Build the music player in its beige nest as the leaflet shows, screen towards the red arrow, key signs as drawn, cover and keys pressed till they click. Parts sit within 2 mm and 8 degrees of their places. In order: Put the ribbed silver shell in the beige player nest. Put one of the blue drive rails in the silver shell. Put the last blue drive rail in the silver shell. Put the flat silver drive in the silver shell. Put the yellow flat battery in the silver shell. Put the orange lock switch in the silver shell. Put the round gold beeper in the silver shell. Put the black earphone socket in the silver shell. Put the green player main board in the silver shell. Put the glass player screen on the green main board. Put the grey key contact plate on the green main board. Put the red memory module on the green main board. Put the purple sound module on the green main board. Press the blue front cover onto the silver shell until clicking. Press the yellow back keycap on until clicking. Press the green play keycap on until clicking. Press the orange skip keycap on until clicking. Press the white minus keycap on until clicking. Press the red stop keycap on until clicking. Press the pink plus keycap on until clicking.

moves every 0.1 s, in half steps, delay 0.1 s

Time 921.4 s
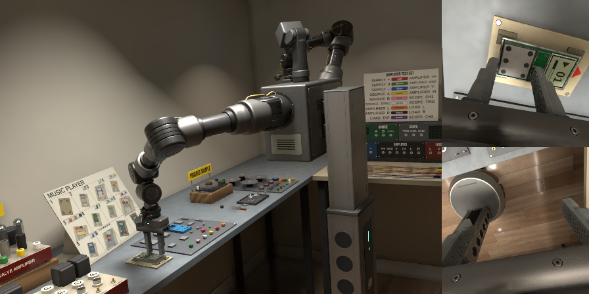C509 R584549809500600500555500583110e644470788 L429648618500600500413500549042e453543574

L547488579500460500500
L563500602499456498500e463506563
L571500618500454500500e455508588
L577500624500454500500e453510603
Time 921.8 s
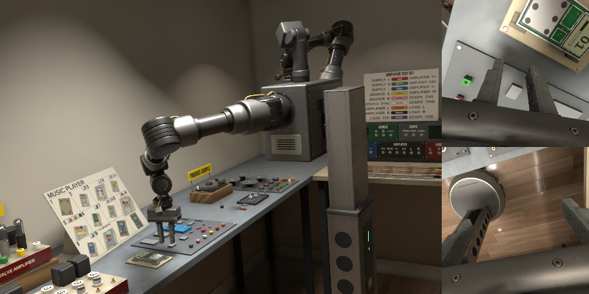C509 R584549809500600500555500583110e644470788 L439646634500600500403500524029e449543581

L578500626500454500500
L579500623501454497500
L578500621502452499500
L570500609500452500500e481518630
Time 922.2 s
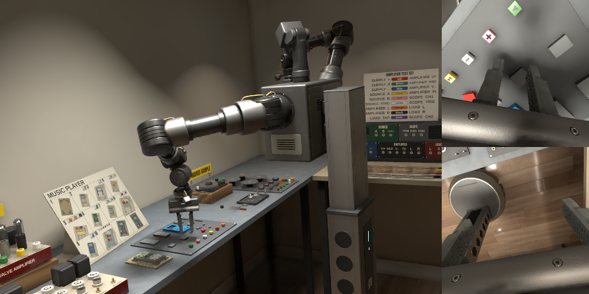C509 R584550809500600500555500583110e644470788 L455645658500600500400500493029e441547604

L562502598500454500500e490516622
L546508573500460500500e496516589
L530514549502466499500e504520560
L515514523502476499500e503512529
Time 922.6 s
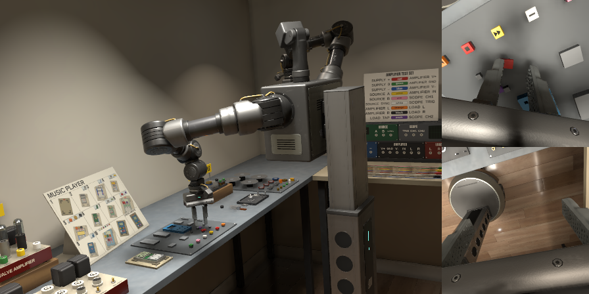C509 R584550809500600500555500583110e644470788 L466647675499600500407499464029e439550627

L506510508502488499500e502508511
L501504502500496500500
hold
hold
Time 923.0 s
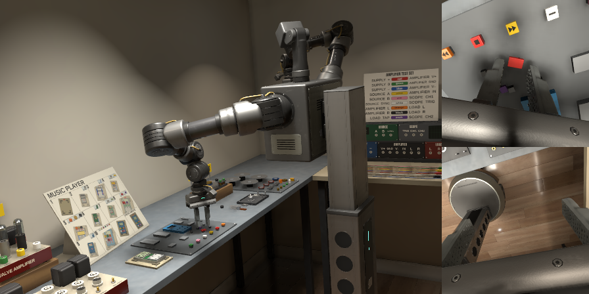C509 R584549809500600500555500583110e644470788 L467648677500600500410500457029e439552631

hold
hold
L499510498500498500500
L497518499
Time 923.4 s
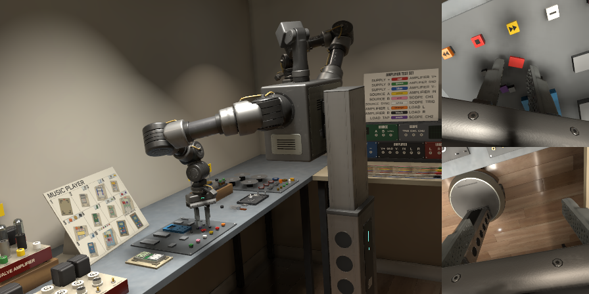C509 R584550809500600500555500583110e644470788 L467648677500600500410500457029e439552631

L497522499500498500500
L500520500
L500516500500498500500
L500510500
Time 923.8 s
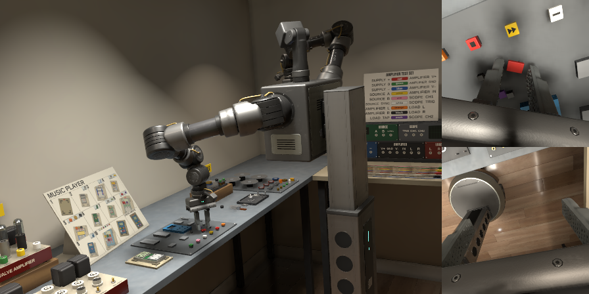C509 R584550809500600500555500583110e644470788 L467652677500600500410500456029e440555631

hold
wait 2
L502500499500500500488
hold
hold
